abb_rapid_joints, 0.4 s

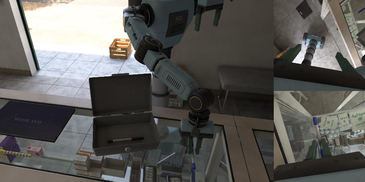R joints 85 27 -108 35 -85 67 51, 637 -380 1008, 14 -12 -98, -66 -75 0, 17. L joints 122 2 -86 83 -59 98 -96, 351 -67 1344, 0 0 -100, 0 -100 0, 110. Torso joints 424. Camera 977 -870 1660, -68 47 -57, 57 82 0
T_ROB_R: MoveAbsJ [84.6,27.2,-107.7,35.4,-84.9,67.4,51.3], vmax, fine, tool0;
T_ROB_R: g_MoveTo 17.0;
T_ROB_L: MoveAbsJ [121.6,2.1,-86.2,82.6,-59.0,98.2,-96.1], vmax, fine, tool0;
T_ROB_L: g_MoveTo 110.0;
Set_torso [424.3];

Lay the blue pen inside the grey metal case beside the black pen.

T_ROB_R: MoveAbsJ [84.9,27.4,-107.7,35.8,-85.0,67.6,51.7], vmax, fine, tool0;
T_ROB_R: g_MoveTo 6.3;
